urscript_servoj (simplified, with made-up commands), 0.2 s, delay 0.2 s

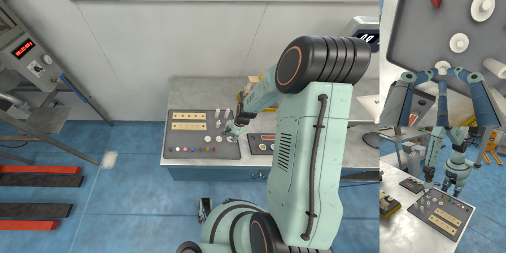R joints 4 40 114 1 19 -6, 423 -28 51, 0 0 -100, 100 3 0, 21, tips 0 -19 146, 16 9 146, -16 9 146. Torso joints 286. Base. Camera 40 212 782, 52 2 -86, 3 -100 0
servoj([0.0628, 0.7000, 1.9916, 0.0250, 0.3266, -0.1114])
rq_move(218)
set_thumb([0.000, -0.019, 0.146])
set_index([0.016, 0.009, 0.146])
set_middle([-0.016, 0.009, 0.146])
set_torso([0.286])
set_base([0.000, 0.000, 0.0000])

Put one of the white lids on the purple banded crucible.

servoj([0.0629, 0.7440, 1.9787, 0.0294, 0.2950, -0.1160])
rq_move(215)
set_thumb([0.000, -0.017, 0.146])
set_index([0.015, 0.009, 0.147])
set_middle([-0.015, 0.009, 0.147])
set_base([0.000, 0.000, -0.0001])
